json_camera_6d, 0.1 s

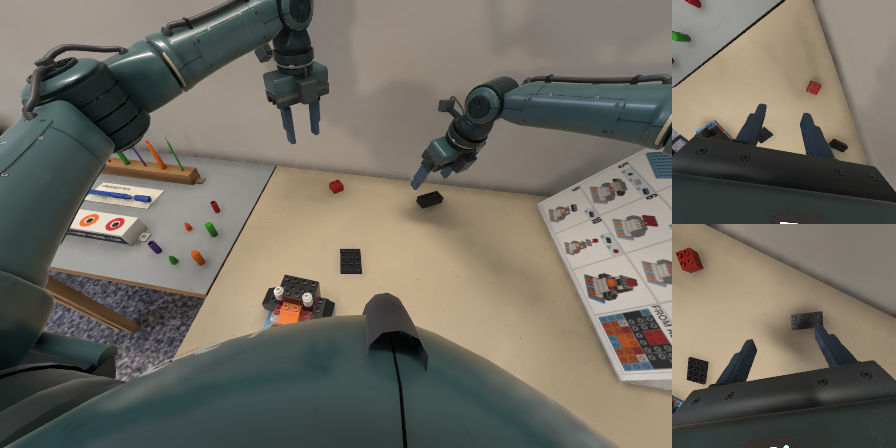R 226 -109 592, -13 43 89, 89 -35 30, 81. L -70 -196 536, 2 65 76, 80 -46 38, 49. Base. Head 10 50. Camera 494, 0 -64 -76
{"right": {"position": [0.226, -0.109, 0.592], "rotation": [-0.442, -0.831, 0.337, 0.887, -0.351, 0.298], "gripper": 0.081}, "left": {"position": [-0.070, -0.196, 0.536], "rotation": [-0.593, -0.605, 0.531, 0.805, -0.458, 0.377], "gripper": 0.049}, "base": [0.000, 0.000, 0.000], "head": [0.172, 0.871]}

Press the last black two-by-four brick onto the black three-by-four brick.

{"right": {"position": [0.251, -0.101, 0.637], "rotation": [-0.388, -0.853, 0.350, 0.915, -0.310, 0.259], "gripper": 0.081}, "left": {"position": [-0.070, -0.196, 0.536], "rotation": [-0.593, -0.604, 0.532, 0.805, -0.458, 0.377], "gripper": 0.049}, "base": [0.000, 0.000, 0.000], "head": [0.171, 0.871]}
